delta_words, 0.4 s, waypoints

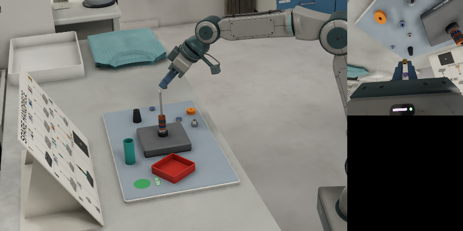R -64 716 1575, -62 77 16, -26 -1 -97, 13. Base. Camera 852, -2 47 88, 100 5 0

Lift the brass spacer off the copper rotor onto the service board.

R right 1 down 79 away 28 tipaway 0 close 13 B500500500
